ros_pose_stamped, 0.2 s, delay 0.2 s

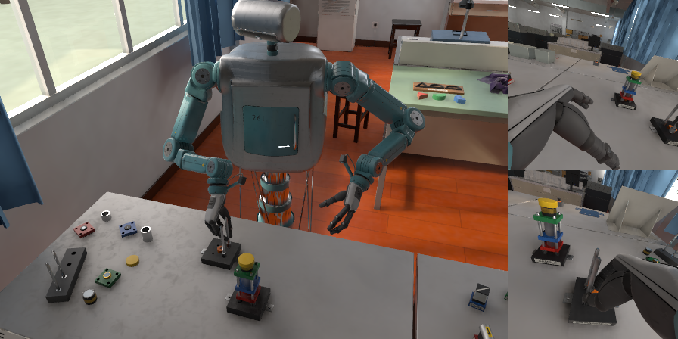R 468 -104 878, 17 42 -89, 86 -50 -7, 0, tips 16 37 124, 16 55 125, 7 45 63. L 401 212 935, 20 -76 -62, -97 -26 0, 96, tips 15 12 123, 21 -106 124, 4 -106 125. Base. Camera 1407 166 1770, -82 -15 -55, -16 99 -4
right_pose: {position: {x: 0.4677, y: -0.1038, z: 0.8779}, orientation: {x: -0.846, y: -0.480, z: -0.181, w: 0.144}}
right_gripper: {position: 0.0000}
right_thumb: {thumb_x: 0.0157, thumb_y: 0.0367, thumb_z: 0.1241}
right_index: {index_x: 0.0163, index_y: 0.0548, index_z: 0.1248}
right_middle: {middle_x: 0.0065, middle_y: 0.0448, middle_z: 0.0631}
left_pose: {position: {x: 0.4007, y: 0.2115, z: 0.9346}, orientation: {x: 0.713, y: -0.548, z: 0.347, w: 0.267}}
left_gripper: {position: 0.0960}
left_thumb: {thumb_x: 0.0152, thumb_y: 0.0120, thumb_z: 0.1231}
left_index: {index_x: 0.0212, index_y: -0.1056, index_z: 0.1242}
left_middle: {middle_x: 0.0041, middle_y: -0.1062, middle_z: 0.1253}
base: {forward: 0.0000, left: 0.0000, turn_left: 0.000}

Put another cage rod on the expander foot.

right_pose: {position: {x: 0.4679, y: -0.1037, z: 0.8745}, orientation: {x: -0.847, y: -0.480, z: -0.181, w: 0.144}}
right_thumb: {thumb_x: 0.0172, thumb_y: 0.0465, thumb_z: 0.1212}
right_index: {index_x: 0.0173, index_y: 0.0465, index_z: 0.1217}
right_middle: {middle_x: 0.0065, middle_y: 0.0449, middle_z: 0.0631}
left_pose: {position: {x: 0.4008, y: 0.2116, z: 0.9344}, orientation: {x: 0.713, y: -0.548, z: 0.347, w: 0.267}}
base: {forward: 0.0001, left: 0.0001, turn_left: 0.000}
